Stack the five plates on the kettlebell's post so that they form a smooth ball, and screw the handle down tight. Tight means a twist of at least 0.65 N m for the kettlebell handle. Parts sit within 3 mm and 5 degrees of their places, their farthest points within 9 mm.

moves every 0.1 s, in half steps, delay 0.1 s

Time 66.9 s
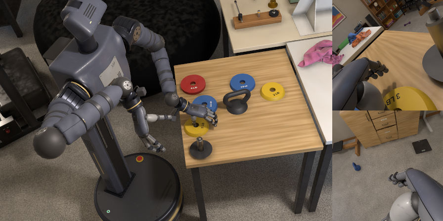C549 R457779465573567507471541413096t515488623i521606624m504606625r487607622l472604602e379726426 L488901566526596494406527522096t511512622i521401626m504401625r487400622l472401605e438829647

L438502511t502505498
L447502504t502506498
L458502499502500502500t503506498
L464500496t503509498
L476494496t504510497
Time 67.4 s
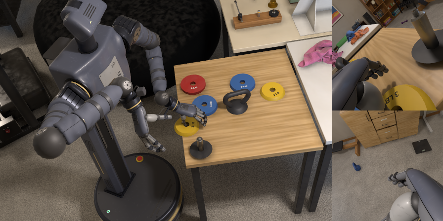C549 R457779465573567507471541413096t515488623i521606624m504606625r487607622l472604602e379726426 L477901568524597494406525523090t512506623i521401626m504401625r487400622l472401605e432828650

L486484498
L496470499t504510497
L498462498t504508498e513488510
L500474500
L502490500t499493503
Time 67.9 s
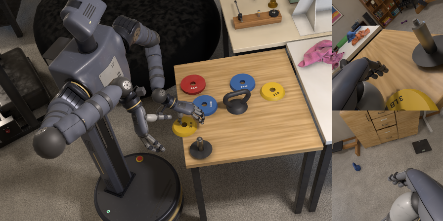C549 R457779465574567507471541413096t515488623i521606624m504606625r487607622l472604602e379726426 L475895567524597494406524523096t517515621i521401626m504401625r487400622l472401605e432826652

Lt498491504
Lt498491503
L498500500t499490501i500503500m500505500r500504500l500503502
L490500502499500496500t500487500i500511500m500512500r500512500l500510504
L477500507497500491500t500488500i500511500m500512500
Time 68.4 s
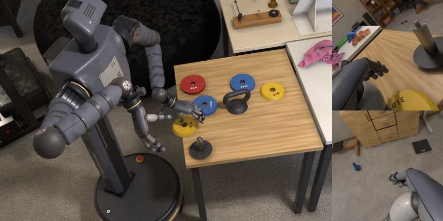C549 R457779465573567507471541413096t515488623i521606624m504606625r487607622l472604602e379726426 L475894567524597494406525523085t515503624i521403626m504403625r487402622l472403606e433826652

L455502513496500485500t500488500i500510499m500512500r500512500l500508502
L434502518495500477500t500494500i500510500m500505500r500505500l500507501
L420502522494500473500t500495500i500504500m500505500r500505500l500506500e444500508
L415504523493498469500t500496500i500505500m500504500r500504500e445504502
L428514521491498466500t500490500i500504500
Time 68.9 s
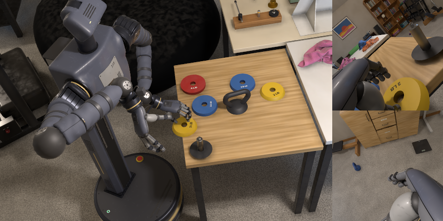C549 R457779465573567507471541413096t515488623i521606624m504606625r487607622l472604602e379726426 L460894572541591490412543521058t515490624i521418626m504417625r487416622l472416609e422826654

L443524513491500466500t500498500i500502500
L464534509493502465500t500491499i500505499m500503499
L479540505493500467500t500503500i500499500m500501500
L492536501492500470500m500499500
L499530496493500477500
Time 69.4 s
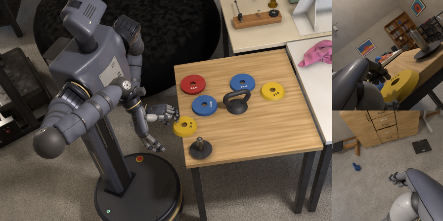C549 R457779465573567507471541413096t515488623i521606624m504606625r487607622l472604602e379726426 L449901575568572484430569516047t515483624i521422625m504421625r487419622l472417609e411831648

L511522492497500483500m500499500
L522514489498500490500
L524508490499500494500
L519506493501500496500
L511502496500500498500
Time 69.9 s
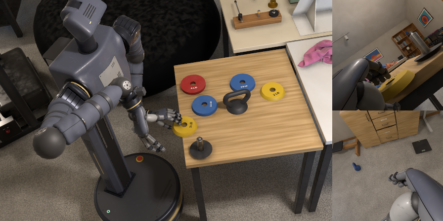C549 R457779465573567507471541413096t515488623i521606624m504606625r487607622l472604602e379726426 L453905572576562482439578514052t515487624i521420625m504419625r487419622l472417609e411837639

hold
hold
Lt500496500i500504500m500504500r500504500l500505500
L500502502t500495500i500505500m500505500r500505500l500506500
Li500505500r500505500l500506500
Lt500496500i500505500m500504500r500505500l500506500
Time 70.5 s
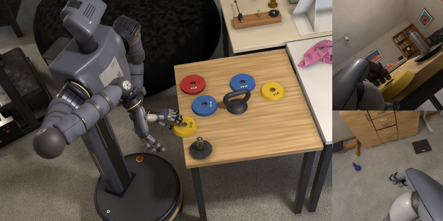C549 R457779465573567507471541413096t515488623i521606624m504606625r487607622l472604602e379726426 L454906572576562482440579514045t515483624i521424626m504423625r487423622l472422609e412837638

Lt500496500i500505500m500504500r500505500l500506500
Lt500496500i500505500m500504500r500505500l500506500
Lt500496500i500505500m500504500r500505500l500506500
L500498500t500496500i500505500m500504500r500505500l500505500
L500494500500500502500t499496500i500506500m500504500r500506500l500505500
